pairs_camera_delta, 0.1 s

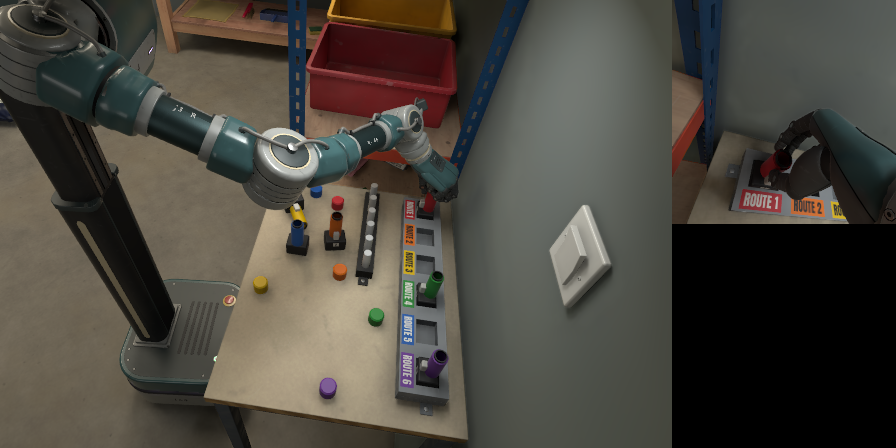R 233 -75 990, 1 53 85, 92 32 -21, 24, tips 15 26 124, 23 64 125, 6 65 126, -10 43 56, -22 42 51. Base. Camera 786, 7 -66 -75

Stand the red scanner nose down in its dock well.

position x=+0 y=+0 z=+0 grip=+5 thumb thumb_x=+0 thumb_y=-3 thumb_z=+0 index index_x=+0 index_y=+4 index_z=+0 middle middle_x=+0 middle_y=+5 middle_z=+0 ring ring_x=+0 ring_y=+0 ring_z=+1 little little_x=+0 little_y=+0 little_z=+0 | base forward=+0 left=+0 turn_left=+0.0
